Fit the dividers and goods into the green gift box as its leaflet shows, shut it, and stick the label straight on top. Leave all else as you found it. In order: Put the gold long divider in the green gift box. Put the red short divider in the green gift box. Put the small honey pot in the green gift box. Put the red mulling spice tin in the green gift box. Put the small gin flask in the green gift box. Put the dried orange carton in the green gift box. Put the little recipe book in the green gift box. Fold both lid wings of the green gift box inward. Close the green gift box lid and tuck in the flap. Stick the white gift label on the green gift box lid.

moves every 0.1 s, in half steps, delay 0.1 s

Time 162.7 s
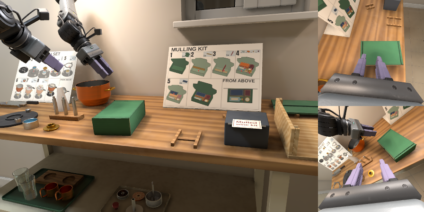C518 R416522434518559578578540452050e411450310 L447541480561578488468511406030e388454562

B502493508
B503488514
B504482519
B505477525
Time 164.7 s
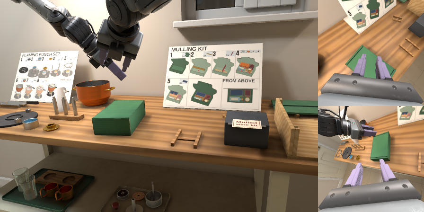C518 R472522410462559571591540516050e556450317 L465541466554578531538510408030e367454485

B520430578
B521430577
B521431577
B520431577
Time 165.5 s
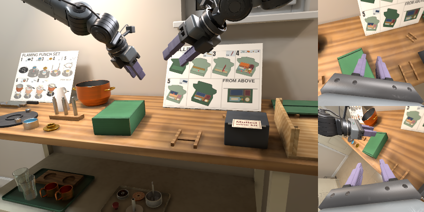C518 R512522419434559546573540555050e629450373 L480541465534578553576511436030e384454437

B517441566
B516444562
B515447558
B513450555
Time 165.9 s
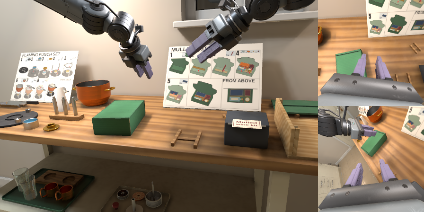C518 R527522428426559532561540569050e650450406 L486541467523578558587511452030e397454421

B512454551
B511458546
B510463542
B508467537
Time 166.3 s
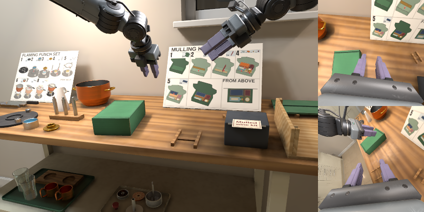C518 R537522437422559520550540577050e662450432 L491541469513578561593511466030e409454410

B507471532
B506476526
B504481521
B503486516
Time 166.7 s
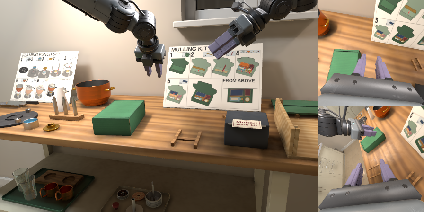C518 R542522443420559513542539582050e666450449 L493541471508578562596510475030e417454405

B502491510
hold
hold
hold
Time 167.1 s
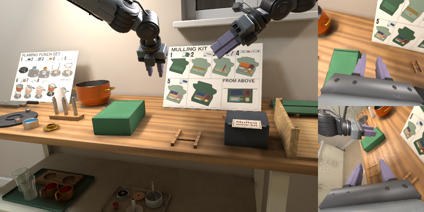C518 R543522444420559511540540583050e667450452 L494541471506578562597511477030e418454404

hold
hold
R500502500 L500502500
R500512500e500512500 L500512500e500512500
R500526500e500526500 L500526500e500526500
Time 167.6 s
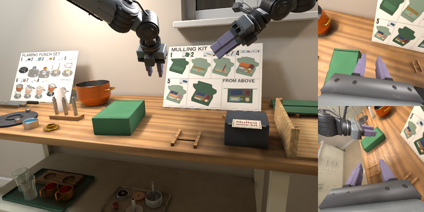C518 R543523444420559511540540583050e667451452 L494541471506578562597511477030e418455404

R500538498e500538500 L500540498e500538500
R500548500e498544500 L500548500e502544502
R500552500e498546498 L500550500e504546502
R500542500e500540500 L502540500e500540500
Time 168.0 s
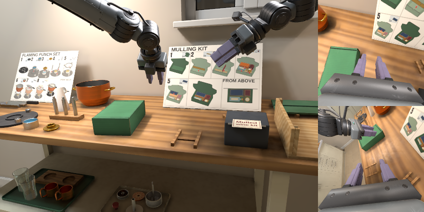C518 R543532444420559511540539583050e667460452 L494551471506578562597511477030e419464404

R500538500e500540500 L502540500e500540500
R500538500e500540500 L500540500e500540500
R500540500e500540500 L500540500e500540500
R500538500e500540500 L500538500e500538500
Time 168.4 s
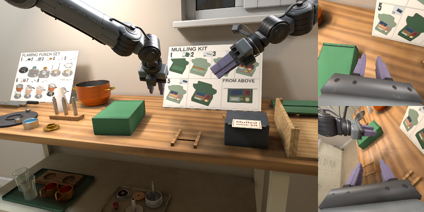C518 R543541444420559511540540583050e667469452 L494560471506578562597510477030e419473404

R500540500e500540500 L500540500e500540500
R500538500e500540500 L500538500e498538498
R500528500e502534502 L500528500e496536498
R500514500e504520502 L500514500e496522498
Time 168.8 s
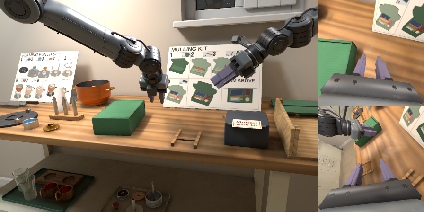C518 R543550444420559511540540582050e667478452 L494569471506578562597511477030e419482404

hold
hold
hold
hold
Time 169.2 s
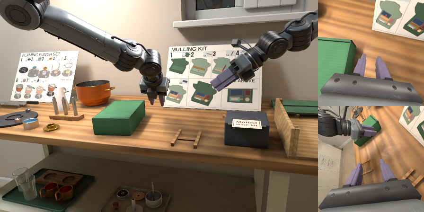C518 R543551444420559511540540582050e667478452 L494569471506578562597511477030e418482404

L505498484502498494496
L510496467503494486500
L515496447503492478500
L523492435505490472500
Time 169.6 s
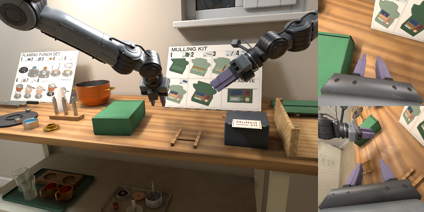C518 R543551444420559511540540583050e667478452 L496569464511576564598501481026e417483400

L528488421506488464500
L532488408508486460500
L535490404508484458500e500532418
L539490406508484456500e510536411
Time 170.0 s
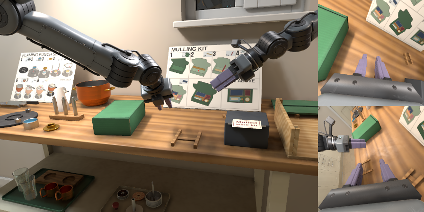C518 R543551444420559511540540583050e667478452 L503566445526568569596473491026e416488385

L544492408510484455500e516536423
L548494408510484455500e526538427
L552496409510484455500e534542426
L554498411508484456500
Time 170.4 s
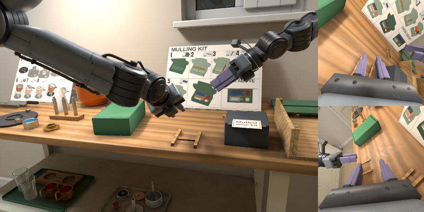C518 R543551444420559511540540583050e667478452 L513564425537552577582443499026e421496368

L558498413508484456500
L560498417508484456500e559546439
L564502419508484456500e569546433
L570504424508484456500e583544428
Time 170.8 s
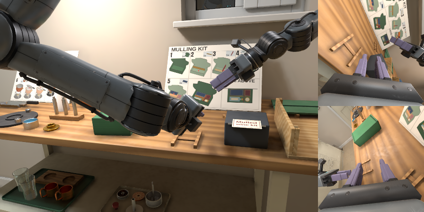C518 R543551444420559511540540582050e667479452 L526564406542534584558418504026e433506354

L577506434510484453500e596542423
L581508440508484454500e608534421
L582510448508484458500e618524422
L582512458506486460500e628510422
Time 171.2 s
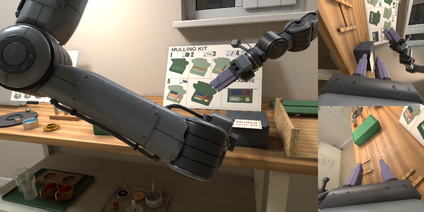C518 R543551444420559511540540582050e667479452 L544566392539513591526403503026e457513337

L572512464504488466500e621500434
L557510469505490472500e606496457
L541506480503492480500e583494472
L529504489501494486500e559490477
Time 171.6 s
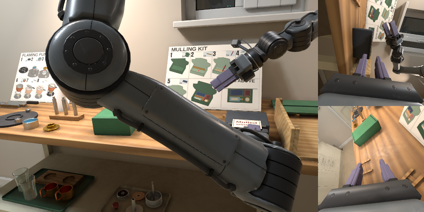C518 R543551444420559511540540583050e667479452 L557568386534501594503400500026e480512326

L514504493e531492486
hold
hold
hold
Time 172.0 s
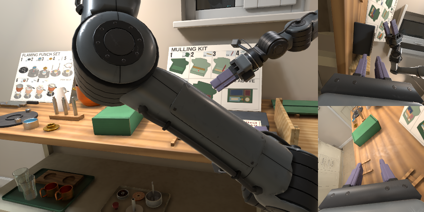C518 R543551444420559511540540583050e667479452 L559568385532500595500400500026e485511325

hold
hold
L500498500
L500496500
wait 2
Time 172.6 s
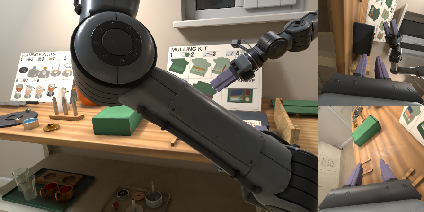C518 R543551444420559511540540582050e667479452 L559568385532500595500400500026e484511325

hold
L505500512
L509500524
L512500531
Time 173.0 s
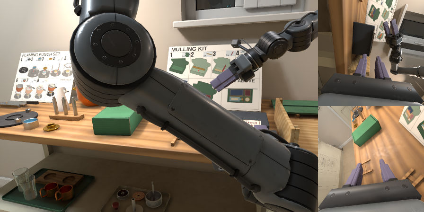C518 R543551444420559511540540583050e667479452 L560568387532500595500400500026e484512326

L512500533500498500500
L510500532
L509500528
L507500524
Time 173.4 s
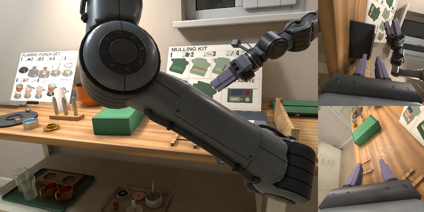C518 R543551444420559511540540583050e667479452 L562568394531500595500400500026e485514329

L507500520
L505500512
hold
hold
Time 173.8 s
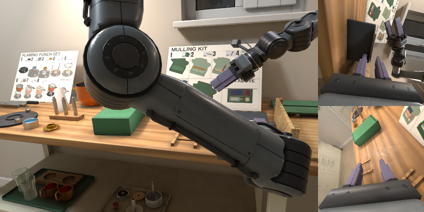C518 R543551444420559511540540582050e667479452 L563568397531500595500400500026e485515330

L500500498500500500495
hold
L500500500
hold
L500500500500500500495
L500500500500500500495
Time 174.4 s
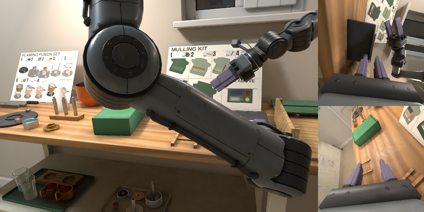C518 R543551444420559511540540583050e667479452 L563568397531500595500400500019e485515330

L500500500500500500495
L500500500500500500495
L500500500500500500496
L500500500500500500497
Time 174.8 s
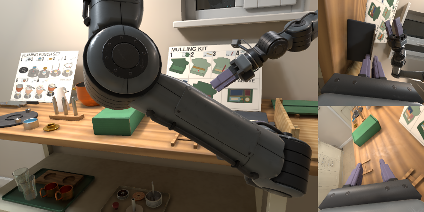C518 R543551444420559511540540583050e667479452 L563568397531500595500400500009e485515330

L500500500500500500497
hold
L500500500500500500497
hold
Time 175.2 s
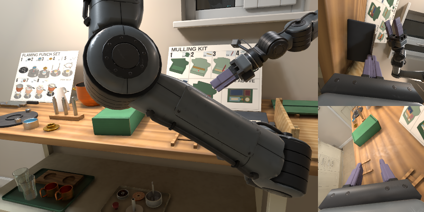C518 R543551444420559511540540583050e667479452 L563568397532501595500400501000e485515330

hold
hold
hold
L500496500
L500494500
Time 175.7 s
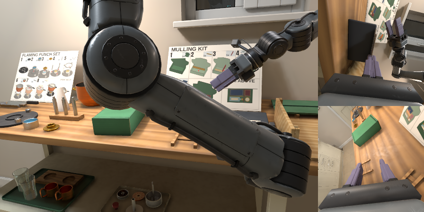C518 R543551444420559511540540583050e667479452 L563568397532501595500400501000e485515330

hold
hold
L500494500494500494500
L500492500484500491500
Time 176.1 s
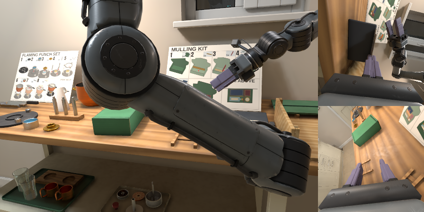C518 R543551444420559511540540582050e667478452 L563568397532504595499400504000e484515330

L500492500479502489500
L500492500477502489500
L500490500477502487500
L500490500477504485500
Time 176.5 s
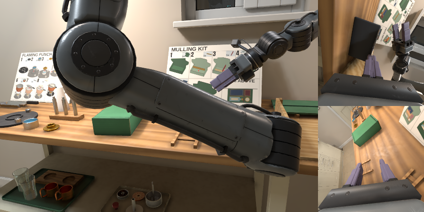C518 R543551444420559511540540583050e667479452 L563567397534519592490403524000e476513328

L498490500479504483500
L498490500479504483500
L498488500483504485500
L498484500487502489500
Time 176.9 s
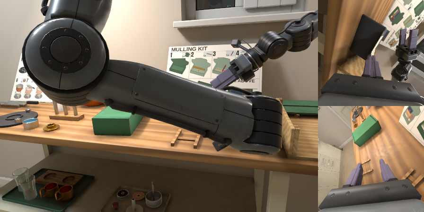C518 R543551444420559511540540583050e667479452 L563566397540531586479411541000e468512328

L500478498494502494500
L500470496
L500468496
L498470502
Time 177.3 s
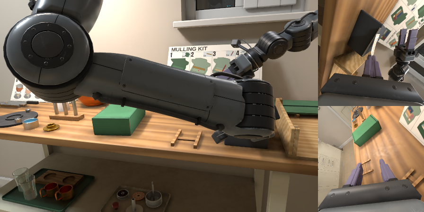C518 R543551444420559511540540582050e667478452 L563560397542532585477413544000e465510327

L494464502
L486462507502504502500
L467476520502514502500e437494527
L444494535504522504500
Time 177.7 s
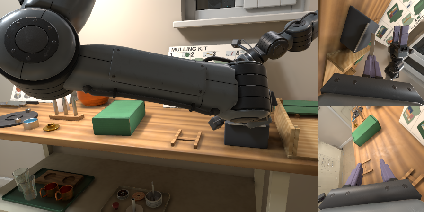C518 R544551444420559511540540582050e667479452 L559553399546532583480413544000e457509329

L422504546504528508500
L414504548504534508500
L410504552506536508500
L409504555506534508500
